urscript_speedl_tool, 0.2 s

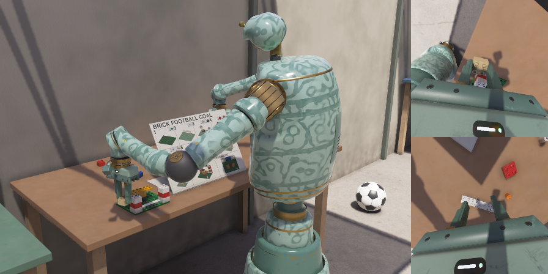R 66 583 2082, 0 100 -1, -100 0 9, 50. L -285 601 1331, 0 100 -1, -83 1 56, 30. Base. Camera 692, 0 28 96, 100 1 0

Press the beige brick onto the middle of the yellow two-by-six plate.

speedl(in_tool([0.000, 0.000, 0.000, 0.00, 0.00, 0.00]), a=5) # right
rq_move(140) # right
speedl(in_tool([0.000, 0.000, 0.000, 0.00, 0.00, 0.00]), a=5) # left
rq_move(207) # left
set_base([-0.028, -0.069, 0.28])
